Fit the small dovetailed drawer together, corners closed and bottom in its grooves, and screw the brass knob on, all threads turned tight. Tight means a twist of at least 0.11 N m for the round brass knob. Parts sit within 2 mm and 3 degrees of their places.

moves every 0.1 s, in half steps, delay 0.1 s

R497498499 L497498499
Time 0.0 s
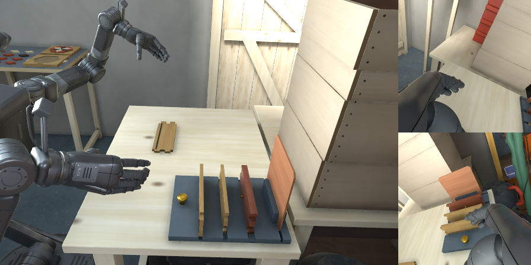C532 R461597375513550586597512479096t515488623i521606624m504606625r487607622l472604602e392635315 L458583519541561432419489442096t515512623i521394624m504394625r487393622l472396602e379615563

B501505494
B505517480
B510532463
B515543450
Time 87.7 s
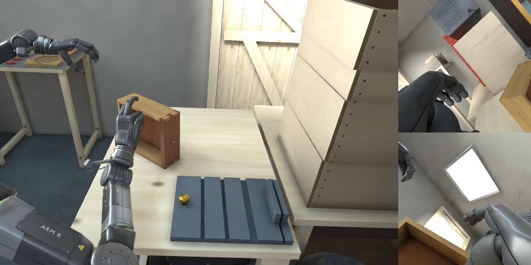C532 R454611451525509596492401512090t515495625i524598626m506602625r490540566l478539560e463629325 L401588501567574505425567500056t515489624i521418625m504418625r487417622l472415609e281600500

R556472445472514523500t500511500i500489500m500488500e502426435
R551476452472516523500t500513500i500489500m500488500e499428445
R548482454472516523500t500512500i500490500m500488500e495430450
R544486456472516523500t500504500i500496500m500489500
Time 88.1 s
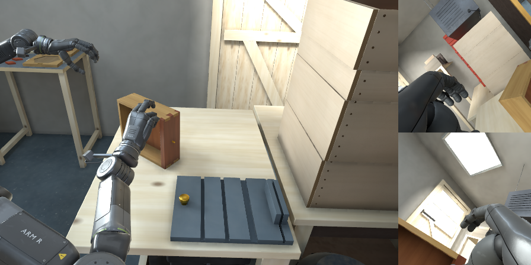C532 R467607439531532590509405531059t515511625i524583626m506586625r490540566l478539560e463615311 L401588501567574505425567500056t515489624i521418625m504418625r487417622l472415609e281601500

R540494457472516523500t500502500i500495500m500495500
R537496460473518525500t500499500i500498500m500499500
R536500461473518525500t500508499i500494499m500497499r500501499l501500499
R534504462470518524500t500501500i500499500m500498500r500501500l501500500
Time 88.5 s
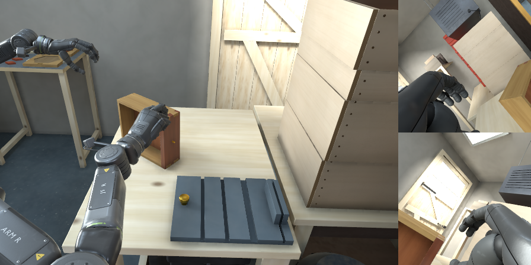C532 R475606430534553578528416546046t515516625i524576626m506577625r490540566l478539560e462603303 L401588501567574505425567500056t515489624i521418625m504418625r487417622l472415609e281600500

R532506463472518523500t500505499i500497499m500496499
R530510464472518523500t500498500i500501500m500500501
R530514464472518523500i500501500m500501500
R529516465472518523500
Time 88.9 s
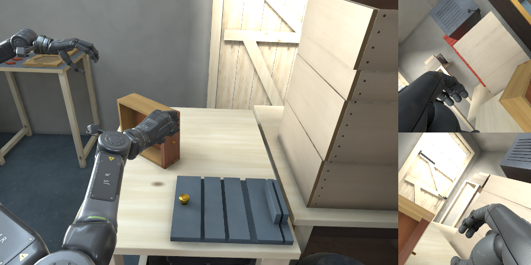C532 R482608422533572561546431556038t515520624i524573625m506574625r490541566l479539560e460598300 L401588501567574505425567500056t515489624i521418625m504418625r487417622l472415609e281600500

R525518467472518523500
R525522467471520521500
R523526468472520520500
R523528468473520522500
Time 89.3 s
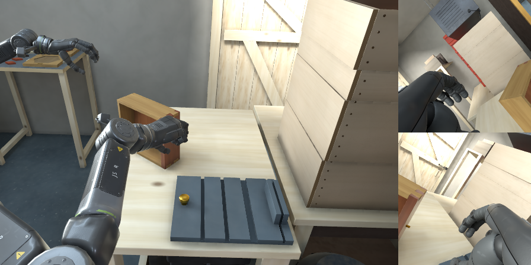C532 R487613415527587542563451560042t515518624i524575625m506576625r490541566l479539560e461595301 L401588501567574505425567500056t515489624i521418625m504418625r487417622l472415609e281600500

R522530469475520521500
R522532469475522521500
R521538472475524521500e513490523
R519544473476524523500e513492527
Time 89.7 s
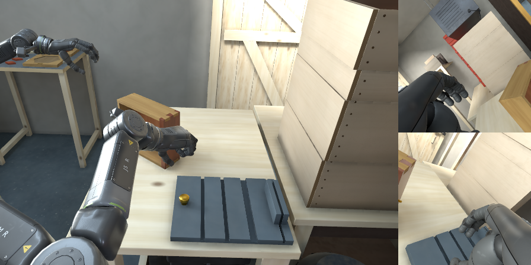C532 R491619408518596523577472557042t515518624i524575625m506576625r490541566l479539560e463595305 L401588501567574505425567500056t515489624i521418625m504418625r487417622l472415609e281600500

R518548476478524522500
R515558478478524522500
R510570485484518516500
R505574493490512510500
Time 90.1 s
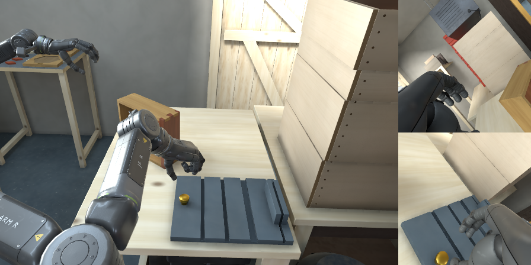C532 R495630402505600505589494546042t515518624i524575625m506576625r490541566l479539560e465594310 L402588501567574505425567500056t515489624i521418625m504418625r487417622l472415609e281600500

R501552497
R499520498498502501500
hold
hold
